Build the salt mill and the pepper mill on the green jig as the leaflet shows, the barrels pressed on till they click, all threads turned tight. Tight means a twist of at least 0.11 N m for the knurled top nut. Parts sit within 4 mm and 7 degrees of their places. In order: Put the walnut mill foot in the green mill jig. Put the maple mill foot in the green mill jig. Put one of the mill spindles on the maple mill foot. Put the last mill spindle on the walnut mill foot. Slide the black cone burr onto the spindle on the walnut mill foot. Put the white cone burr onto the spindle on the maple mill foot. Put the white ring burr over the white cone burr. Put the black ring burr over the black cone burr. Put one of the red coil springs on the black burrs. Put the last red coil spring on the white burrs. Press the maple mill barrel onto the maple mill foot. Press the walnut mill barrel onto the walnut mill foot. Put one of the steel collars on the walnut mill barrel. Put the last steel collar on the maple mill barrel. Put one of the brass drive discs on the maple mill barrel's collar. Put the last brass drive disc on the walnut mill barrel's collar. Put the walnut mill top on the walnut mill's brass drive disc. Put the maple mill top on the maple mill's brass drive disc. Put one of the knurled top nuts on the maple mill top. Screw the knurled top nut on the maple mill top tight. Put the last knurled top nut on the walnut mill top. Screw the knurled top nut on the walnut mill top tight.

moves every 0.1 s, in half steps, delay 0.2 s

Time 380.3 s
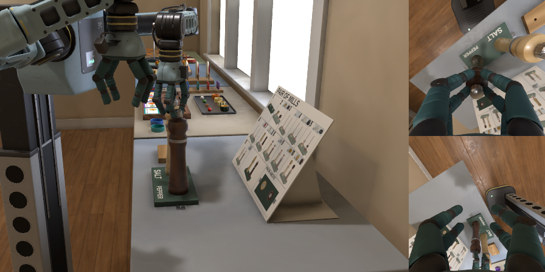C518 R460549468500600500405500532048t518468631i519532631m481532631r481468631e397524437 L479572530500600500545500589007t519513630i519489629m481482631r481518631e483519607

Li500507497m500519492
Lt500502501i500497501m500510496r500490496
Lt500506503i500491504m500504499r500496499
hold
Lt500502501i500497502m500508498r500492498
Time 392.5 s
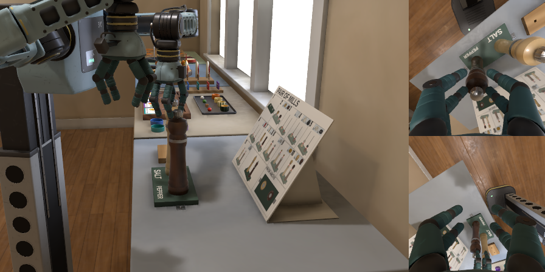C518 R460549467500600500405500532048t518468631i519532631m481532631r481468631e397523437 L477572530500600500545500589032t519524631i519476631m481476631r481524631e483520607

L501498503
L504498501
L504498499
L504500499
L504500499
hold
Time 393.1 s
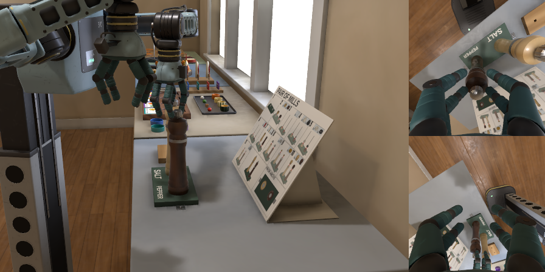C518 R460549468500600500405500532048t518468631i519532631m481532631r481468631e397523437 L478572530500600500545500589032t519524631i519476631m481476631r481524631e483520607

L499498502
hold
hold
hold
hold
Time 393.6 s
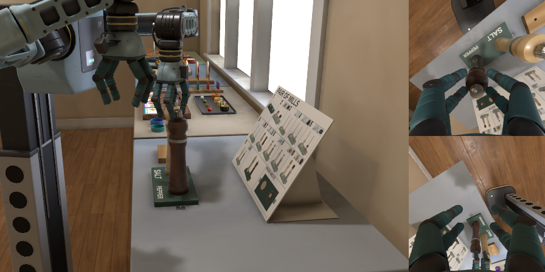C518 R460549468500600500405500532048t518468631i519532631m481532631r481468631e397523437 L479572530500600500545500589032t519524631i519476631m481476631r481524631e483520607

L496500505
L494500506
L491500508
L492498506
L492498506
hold
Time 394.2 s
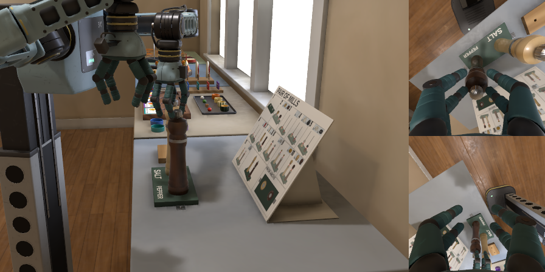C518 R460549468500600500405500532048t518468631i519532631m481532631r481468631e397523437 L478572530500600500545500589032t519524631i519476631m481476631r481524631e483520607

hold
hold
Lt500494500i500506500m500506500r500494500
Lt500498500i500502500m500503500r500498500
Lt500495499i500509498m500509498r500491498
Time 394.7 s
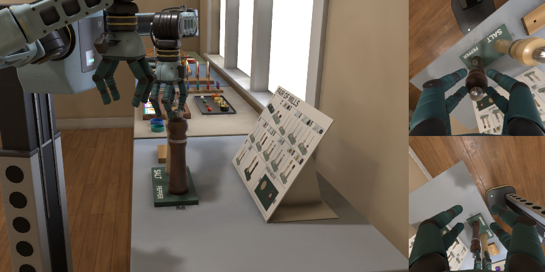C518 R460549468500600500405500532048t518468631i519532631m481532631r481468631e397523437 L477572531500600500545500589031t519524631i519476631m481476631r481524631e483520607

Lt500495500i500505500m500506500r500495500
Lr500495500
Lt500496501i500503501m500499501r500502501
Lt500499500i500502500m500503499r500497499
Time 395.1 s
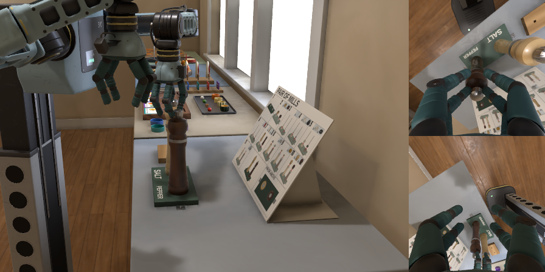C518 R460549468500600500405500532048t518468631i519532631m481532631r481468631e397523437 L477572531500600500545500589018t519517631i519483631m481482631r481518631e483520607

Lt500495498i500509497m500511496r500489496
Lt500491495i500515493m500518492r500482493
Lt500490495i500516492m500520491r500480492
Lt500494497i500511495m500519492
Lt500499500i500502499m500515494r500486494
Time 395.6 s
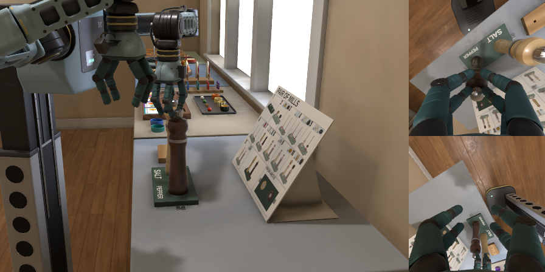C518 R460549467500600500405500532048t518468631i519532631m481532631r481468631e397523437 L477572531500600500545500589004t519511629i519491629m481484631r481517631e483520607

Lt500506503i500492504m500505499r500496499
Li500491503m500503499r500497499
Lt500503501i500496502m500507498r500494498
Lt500496498i500506497m500515494r500486494
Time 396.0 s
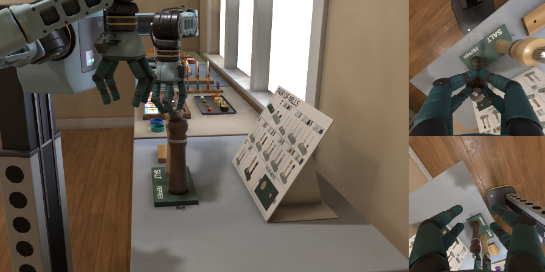C518 R460549468500600500405500532048t518468631i519532631m481532631r481468631e397523437 L477572531500600500545500589002t519511629i519493628m481484631r481517631e483520607

Lt500491496i500513494m500519492r500481492
Lt500493497i500511495
Li500506497m500518492
Lt500500501i500500501m500506498r500494498
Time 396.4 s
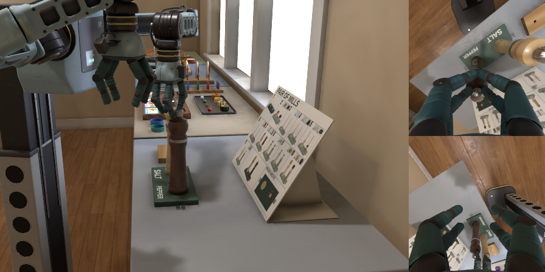C518 R461549467500600500405500532048t518468631i519532631m481532631r481468631e397523437 L477572531500600500545500589000t519508628i519496626m481485630r481515630e483520607

L499500504500504500500t500503502i500494503m500496502r500504502
L501500504500524500500t500506503i500491504m500492504r500508504
L503500510500552500500t500501501i500499501m500499501r500500501
L508498513500588500500t500502501i500495502m500496502r500504502
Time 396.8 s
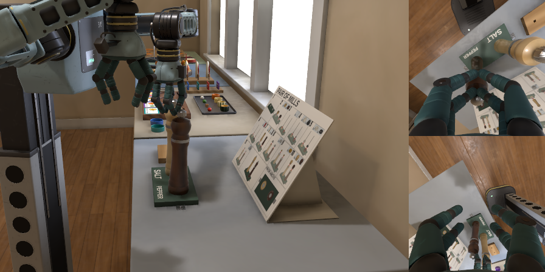C518 R460549468500600500405500532048t518468631i519532631m481532631r481468631e397523437 L477572531500600500546500589001t519510629i519493628m481492628r481508628e483520607

L514498515500620500500
L516498514500640500500t500501501
L520500511500650500500r500502501
L521500505500654500500
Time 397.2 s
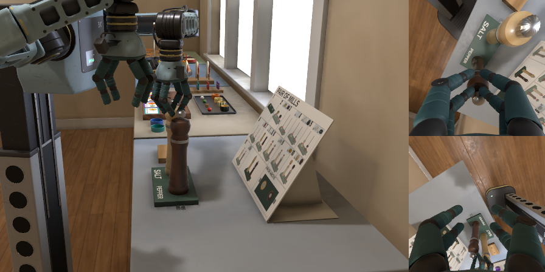C518 R460549468500600500405500532048t518468631i519532631m481532631r481468631e397523437 L479572532500600500583500555008t519513631i519488630m481488630r481512630e483520609

L521500501500654500500
L521500494498656499500
L518500489498656499500
L515500486498656499500
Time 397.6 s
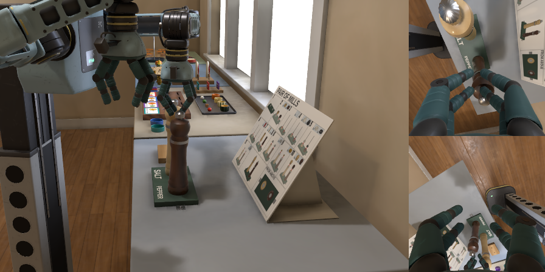C518 R461549468500600500405500532048t518468631i519532631m481532631r481468631e397523437 L483572533499600500593501463010t519513631i519487631m481488631r481513631e483521609

L510500482501654498500
L505500479501654498500
L501498477499656497500
L498500476498656499500
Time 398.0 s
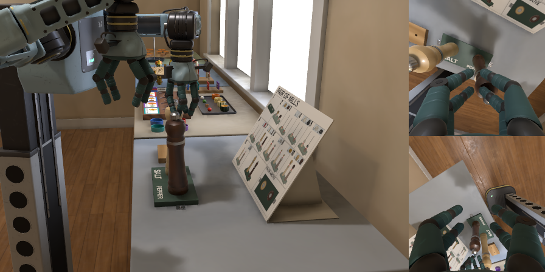C518 R461549468500600500405500532048t518468631i519532631m481532631r481468631e397523437 L486572531500600500542500409010t519513631i519487631m481487631r481512631e483521608

L491500478498656499500r500503501
L486500480500654500500r500504502
L479500482500656500500
L475500487500656500500r500505502
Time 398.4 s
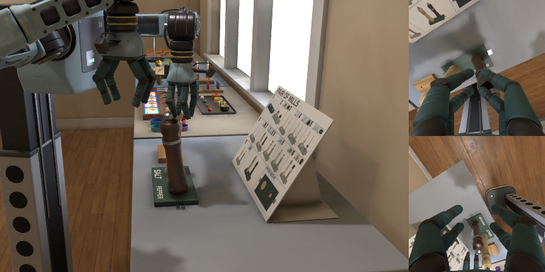C518 R461549467500600500405500532048t518468631i519533631m481532631r481468631e397523437 L486572527500600500458500409010t519513631i519487631m481487631r481511630e482521604

L474500491498656499500r500505502
L472500497498656499500r500506502
L472500501498654499500r500507502
L473500505500654500500
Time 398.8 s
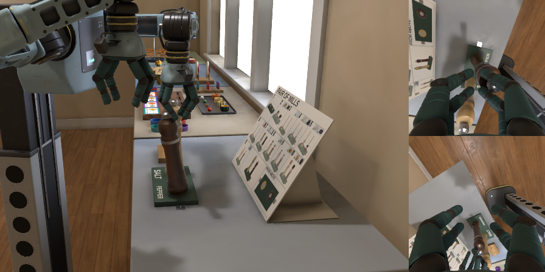C518 R460549468500600500405500532048t518468631i519532631m481532631r481468631e397523437 L483572524500600500401500484009t519512631i519487631m481487631r481512631e481521601

L475500512500654500500t500503501
L475500519500656500500
L478500520500652500500t499504501
L485500518500630500500r500502500
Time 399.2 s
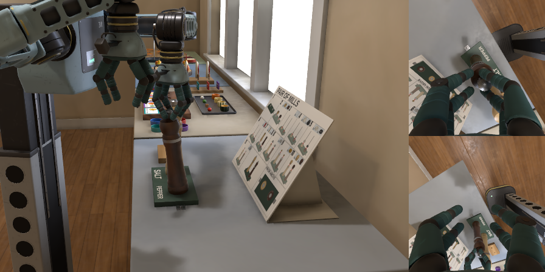C518 R461549467500600500405500532048t518468631i519532631m481532631r481468631e397523437 L479572525500600500417500556008t519511631i519487631m481487631r481514632e481521601

L492500516500602500500t500501500r500500499
L496500511500566500500t500499500r500497499
hold
Lr500497499
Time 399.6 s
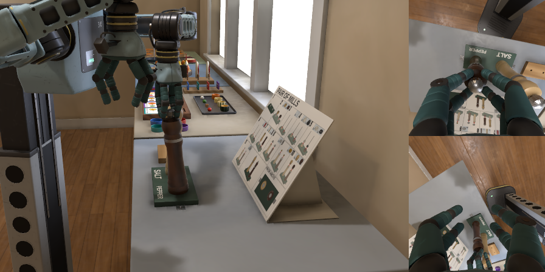C518 R461549468500600500405500532048t518468631i519532631m481532631r481468631e397523437 L477572527500600500473500596011t518514631i519487631m481487631r481516632e482521604

hold
hold
hold
Lt500511499i500489500m500487500r500511500
Lm500485500
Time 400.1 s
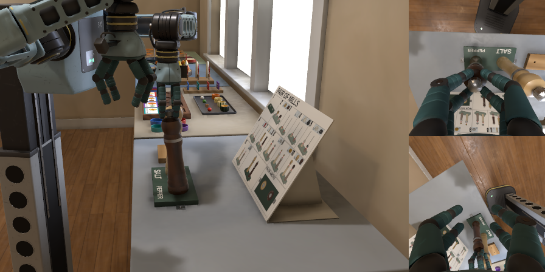C518 R460549468500600500405500532048t518468631i519532631m481532631r481468631e397523437 L477573528500600500483500599010t518513631i519487631m481487631r481513631e482522604

Lt500509500m500485500r500509500
Li500496500m500494500
Lm500501500
hold
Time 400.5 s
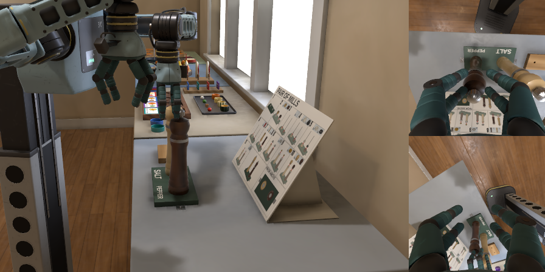C518 R460549467500600500405500532048t518468631i519532631m481532631r481468631e397523437 L477573528500600500483500599030t518524631i519477631m481473631r481523631e482522604

L497498501500488500500m500503500
L499498497500464500500
L503498492500430500500
L506500487500394500500e495506484
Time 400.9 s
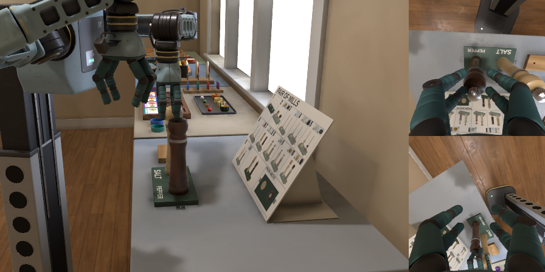C518 R461549468500600500405500532048t518468631i519532631m481532631r481468631e397523437 L477572528500600500479500598032t518524631i519477631m481475631r481524631e482522604

L512500485500368500500
L515500486500354500500
L516498491500350500500
L518498496499348497500
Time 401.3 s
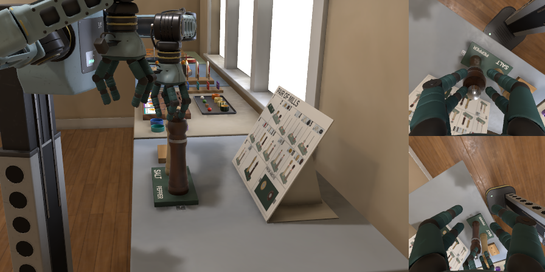C518 R460549467500600500405500532048t518468631i519532631m481532631r481468631e397523437 L479573525500600500429499570032t518524631i519476631m481475631r481524631e482522602

L521498501499346497500
L521498505499346497500
L522500510500346500500
L521500513500346500500
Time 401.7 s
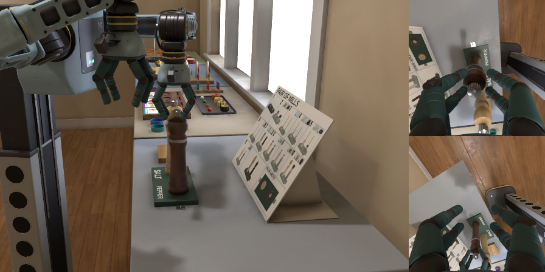C518 R460549468500600500405500532048t518468631i519533631m481532631r481468631e397523437 L482572524500600500400500492032t518524631i519476631m481476631r481524631e481522601

L518500517500346500500
L512498521500346500500
L507498523500346500500
L502498526500346500500e506504519
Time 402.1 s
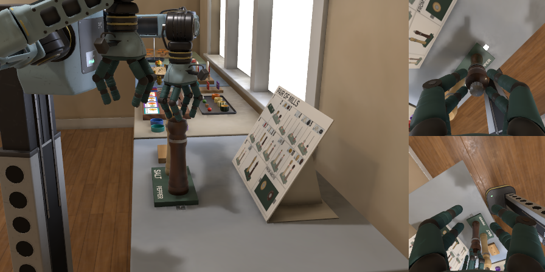C518 R461549467500600500405500532048t518468631i519532631m481532631r481468631e397524437 L486573526500600500450500413032t518524631i519476631m481476631r481524631e482521603

L497498527501346498500e506504521
L491500526500346500500
L488500523500346500500
L484500522500346500500
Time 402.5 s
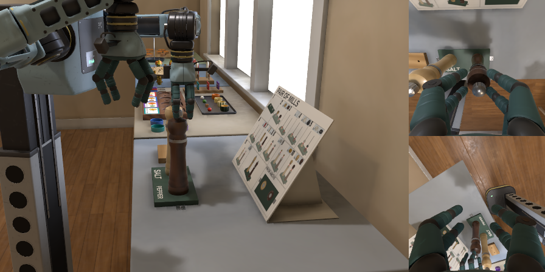C518 R460549468500600500405500532048t518468631i519532631m481532631r481468631e397524437 L486572530500600500523500403032t518524631i519476631m481476631r481524631e483521606

L479498518500346500500
L476498513500346500500
L476498509500346500500
L475500504499346502500
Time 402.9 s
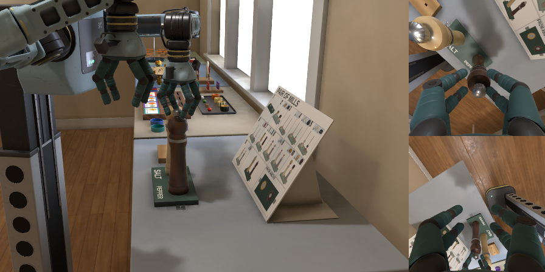C518 R461549468500600500405500532048t518468631i519532631m481532631r481468631e397524437 L484573533500600500589499454032t518524631i519476631m481476631r481524631e483521609

L475500500499346502500
L475498493499346502500
L480498491502358501500
L484498490502380501500
